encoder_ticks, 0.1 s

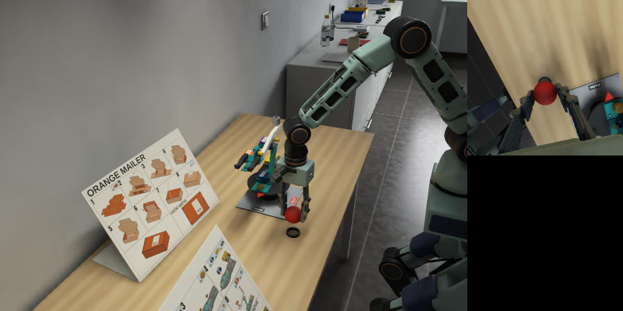R joints -21 32 8 105 -6 43 -52, 461 215 87, 0 -1 -100, 99 -10 0, 52. Torso joints 288. Base. Camera 164 1162 865, 40 -77 -50, -90 -44 -4
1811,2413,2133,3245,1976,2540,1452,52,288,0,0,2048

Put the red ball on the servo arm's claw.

1817,2370,2142,3217,1985,2615,1448,50,288,0,0,2048
